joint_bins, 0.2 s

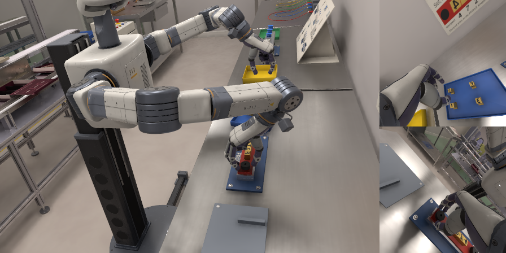R joints 101 31 -111 73 121 -113 -155, 524 -240 56, -2 1 -100, -97 -26 2, 31, tips 15 24 124, 24 71 126, 6 70 126, -10 40 66, -21 39 60. L joints 101 51 -84 116 69 -85 66, 542 177 161, 0 0 -100, -100 1 0, 22, tips 15 -21 124, 15 -73 125, 6 -43 74, -10 -40 66, -21 -39 60. Torso joints 653. Base. Camera 639 -942 612, -30 81 -51, 95 27 -14

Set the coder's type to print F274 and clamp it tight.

128 128 128 128 128 128 128 61 128 131 129 128 124 128 128 124 128 128 128 128 128 128 128 128 128 128 128 128 128 128 58 128 128 128 128 128 128 128 128 128 128 128 128 128 128 128 128 128 128 128
